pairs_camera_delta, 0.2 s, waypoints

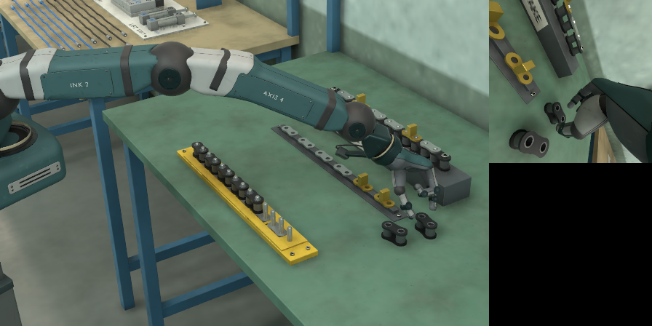R 352 89 1602, 25 96 12, 87 -28 41, 23, tips 15 21 124, 15 73 125, 6 43 74. Base. Camera 950, -5 -86 -50

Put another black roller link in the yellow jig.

position x=+9 y=+5 z=+1 rotation rx=-0.4 ry=+0.2 rz=-0.9 thumb thumb_x=+0 thumb_y=+0 thumb_z=+0 index index_x=+0 index_y=+0 index_z=+0 middle middle_x=+0 middle_y=+0 middle_z=+0 | base forward=+0 left=+0 turn_left=+0.0
